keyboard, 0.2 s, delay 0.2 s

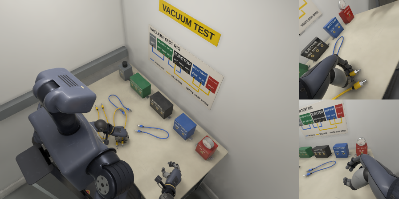R 103 1112 393, -31 67 67, 84 -13 52, 26, tips 15 26 125, 24 67 125, 6 68 125, -10 40 66, -21 39 60. L -166 1230 604, 1 100 -5, -98 0 -22, 7, tips 15 -34 125, 23 -57 126, 7 -55 125, -10 -41 57, -21 -41 52. Base. Camera 1246, 1 79 61, 100 -1 0

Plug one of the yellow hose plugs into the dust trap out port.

R> x1 L> x7
